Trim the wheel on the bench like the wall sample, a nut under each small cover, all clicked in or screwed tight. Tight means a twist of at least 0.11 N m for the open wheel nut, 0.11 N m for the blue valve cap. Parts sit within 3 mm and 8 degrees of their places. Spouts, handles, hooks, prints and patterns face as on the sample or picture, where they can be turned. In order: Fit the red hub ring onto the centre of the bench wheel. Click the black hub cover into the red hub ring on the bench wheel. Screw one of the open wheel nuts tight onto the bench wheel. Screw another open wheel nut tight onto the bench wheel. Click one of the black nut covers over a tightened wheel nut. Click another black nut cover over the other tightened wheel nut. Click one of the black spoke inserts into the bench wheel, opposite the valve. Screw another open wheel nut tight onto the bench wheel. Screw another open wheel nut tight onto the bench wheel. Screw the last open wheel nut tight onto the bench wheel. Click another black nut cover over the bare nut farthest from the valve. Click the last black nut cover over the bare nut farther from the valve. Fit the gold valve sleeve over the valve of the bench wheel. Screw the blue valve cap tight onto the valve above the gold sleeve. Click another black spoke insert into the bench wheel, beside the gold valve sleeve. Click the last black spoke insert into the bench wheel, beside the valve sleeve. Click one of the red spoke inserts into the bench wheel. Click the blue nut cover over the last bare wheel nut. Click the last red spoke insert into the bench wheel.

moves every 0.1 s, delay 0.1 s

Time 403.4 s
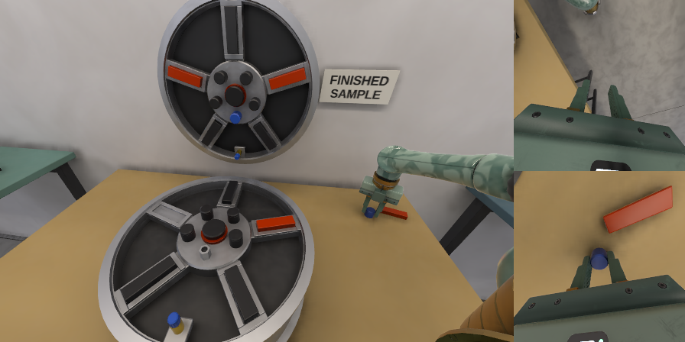C534 R598627373500600499582500443029e612546306 L373567229500600500433500425035e378536160 E468534

R482463489500495500500
R471464485499493499500
R463468481499492500500
R459471479499492500500
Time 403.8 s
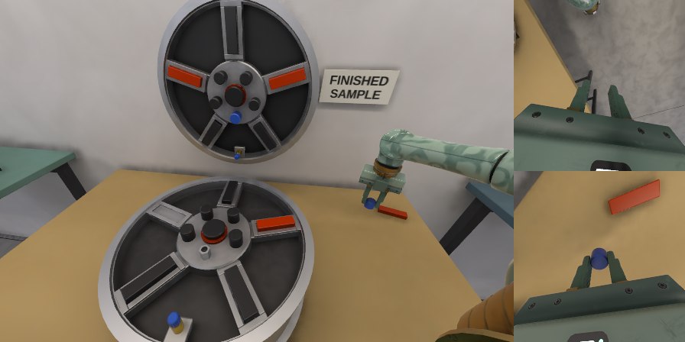C534 R588612368500600500587499450029e615545302 L373567229500600500433500425035e378536160 E468534

R458473477499492500500
R457474477499492501500
R456474477499492501500
R456474477499492500500
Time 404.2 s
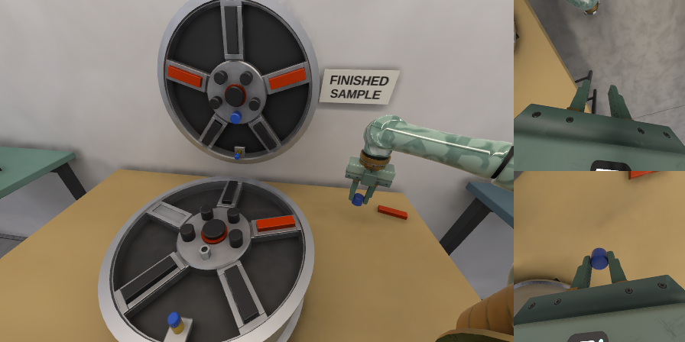C534 R570600358500600500592500461029e615544302 L373567229500600500433500425035e378536160 E468534

R456475477499492500500
R456475477499492501500
R457474477499492501500
R457474477499492500500e481488521
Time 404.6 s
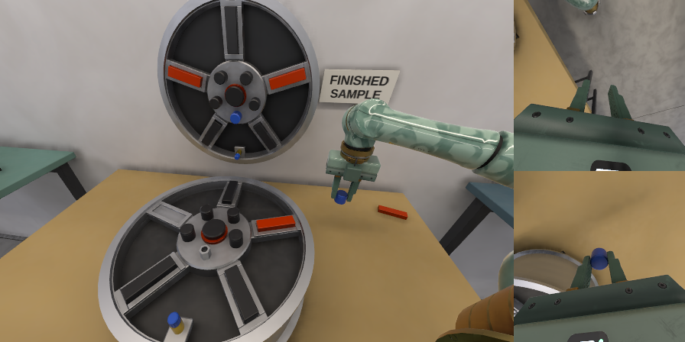C534 R551588348500600500596500472029e609542309 L373567229500600500433500425035e378536160 E468534

R456475477499492500500e477485523
R455477477500492500500e472484524
R454481476500492500500e471484523
R454484476499492501500
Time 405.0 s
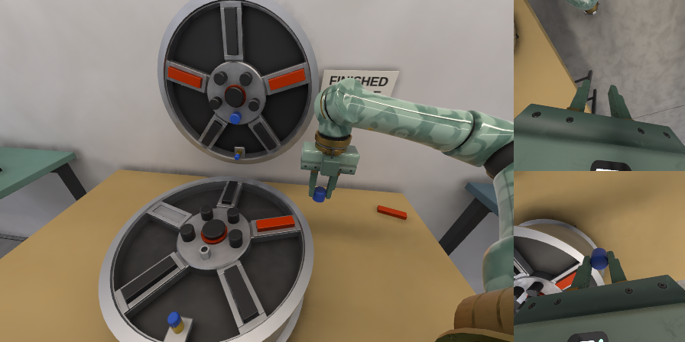C534 R531578338501600500599499484029e597535319 L373567229500600500433500425035e378536160 E468534

R453488475499492501500
R452492475500492501500
R452496475500492501500
R451498475499492501500
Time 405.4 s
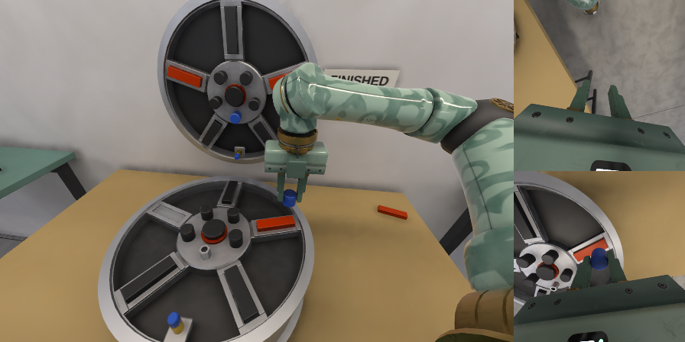C534 R511573327500600500600500497029e579528328 L373567229500600500433500425035e378536160 E468534

R451499475499492500500
R451500474500492500500
R452501475500492501500
R456503477500493502500
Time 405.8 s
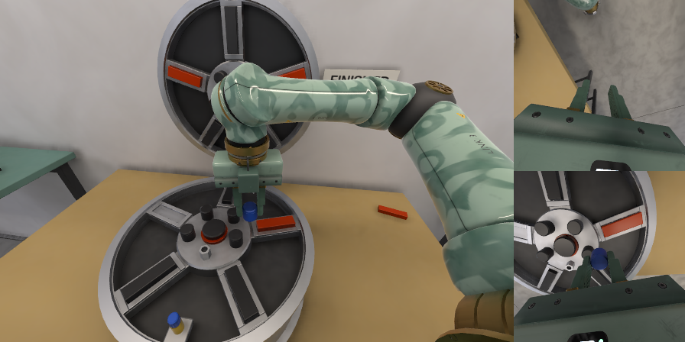C534 R489573316501600500600499509029e556524332 L373567229500600500433500425035e378536160 E468534

R461505480499494502500
R470509485499495501500
R479512489
R489511494500499501500
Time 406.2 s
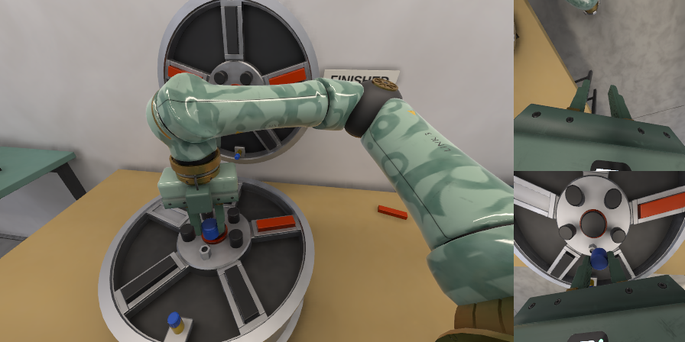C534 R474576308501600499599500517029e541526332 L373567229500600500433500425035e378536160 E468534

R497509498
R500505500
hold
hold
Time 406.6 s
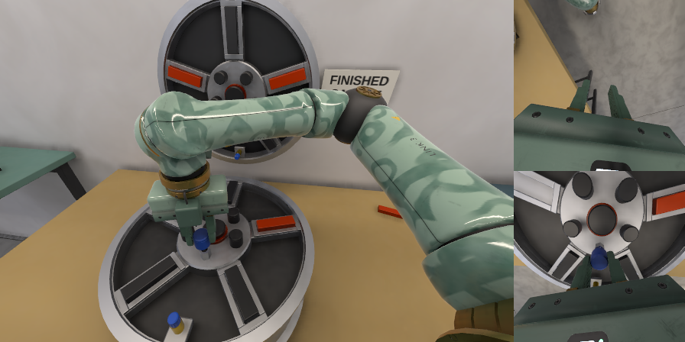C534 R472580307500600499598500518029e540528332 L373567229500600500433500425035e378536160 E468534

hold
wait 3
R500504500
R501508500
R501508499500500499500
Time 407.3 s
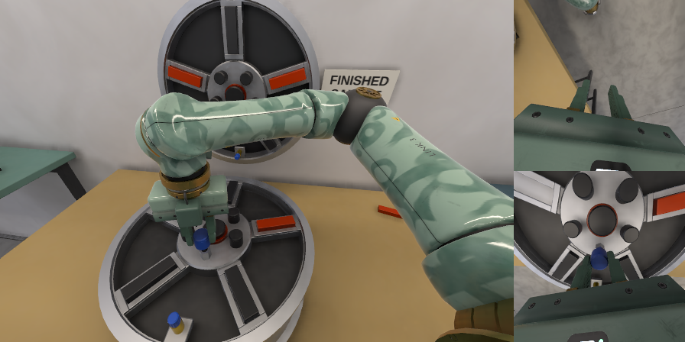C534 R472581307500600499598500518029e540529332 L373567229500600500433500425035e378536160 E468534

R500505500
R500502500
hold
hold
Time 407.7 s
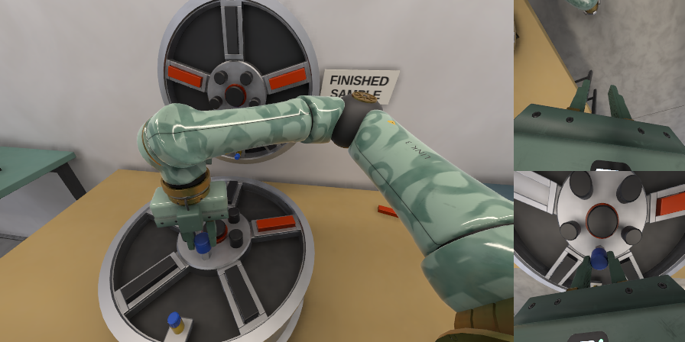C534 R472583307501600499598499518029e540530332 L373567229500600500433500425035e378536160 E468534

hold
R500500499
R500502500
R501504500
R501505500
